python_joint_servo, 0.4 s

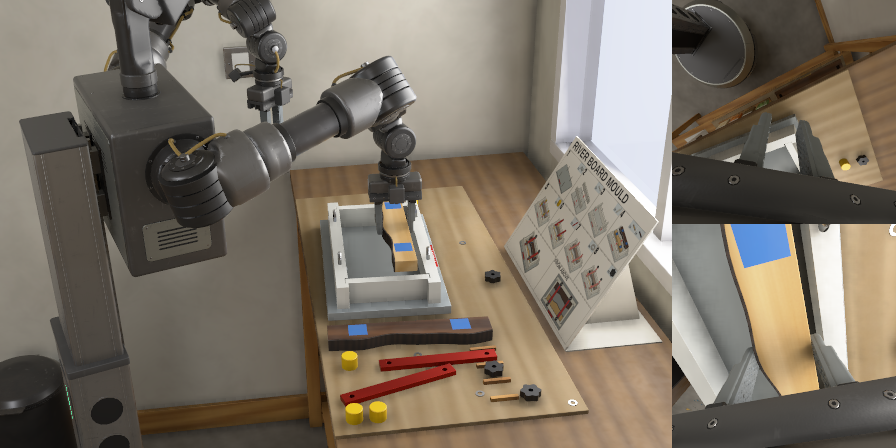R joints 105 -6 -125 77 -57 23 -73, 557 -9 988, 0 0 -100, 93 -36 0, 57. L joints 130 45 -117 134 -73 22 118, 397 290 1136, 0 0 -100, 85 53 0, 29. Torso joints 806. Base. Camera -255 -1592 1904, 35 82 -45, 91 -41 -4
right.servo_j([1.838, -0.112, -2.180, 1.346, -0.995, 0.395, -1.282])
right.gripper.move(0.057)
left.servo_j([2.277, 0.787, -2.034, 2.346, -1.272, 0.386, 2.060])
left.gripper.move(0.029)
torso.move(0.806)
base.move(0.000, 0.000, 0.000)

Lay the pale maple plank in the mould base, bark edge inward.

right.servo_j([1.814, -0.115, -2.190, 1.339, -0.985, 0.375, -1.284])
right.gripper.move(0.047)
left.servo_j([2.276, 0.785, -2.034, 2.346, -1.272, 0.386, 2.062])
